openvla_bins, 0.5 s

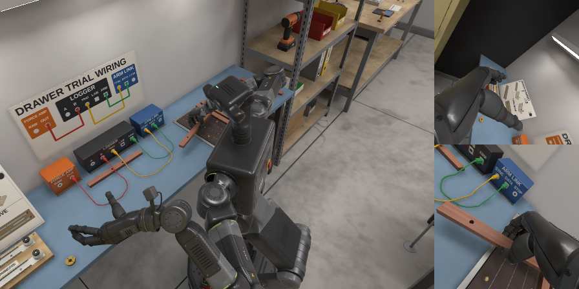R -113 -94 1649, -5 75 66, -90 -33 30, 22, tips 15 27 124, 21 63 126, 4 63 125, -12 63 122, -28 59 109. L -318 172 793, -81 -31 50, 56 -65 51, 96, tips 15 12 123, 21 -106 124, 4 -106 125, -13 -107 122, -28 -104 102. Base. Camera 1994, 0 -70 -71

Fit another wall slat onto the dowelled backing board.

137 119 138 127 180 183 18 128 128 128 128 128 128 128 128 128 128 128 128 128 128 128 128 128 128 128 128 128 255 128 128 128 128 128 128 128 128 128 128 128 128 128 128 128 128 128 128
